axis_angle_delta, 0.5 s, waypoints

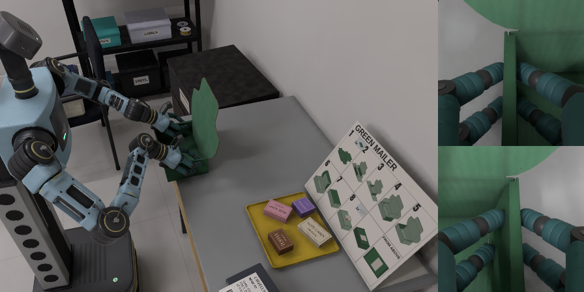R 537 -91 832, 79 1 -61, 5 -100 4, 9, tips 19 -12 128, 19 13 129, -19 12 129, -19 -22 130. L 526 137 826, 80 8 -60, 6 -100 -5, 3, tips 18 9 130, 19 -10 129, -19 -8 130, -19 11 128. Base. Camera 406 -1099 1815, 16 73 -66, 97 -23 -2

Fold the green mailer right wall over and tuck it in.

right position: 0.0 -0.1 -0.2; rotation: 0.99 0.06 0.10 3.9; gripper: 0.0; thumb: 0.0 2.0 -1.2; index: 0.0 -3.6 -2.6; middle: 0.0 -3.6 -2.6; ring: 0.0 3.8 -2.0
left position: 0.0 0.0 0.0; rotation: -0.30 -0.92 -0.25 0.7; gripper: 0.0; thumb: 0.0 -2.2 -1.3; index: 0.0 3.0 -2.0; middle: 0.0 3.4 -2.5; ring: 0.0 -2.6 -1.6
base: 0.0 0.0 0.0
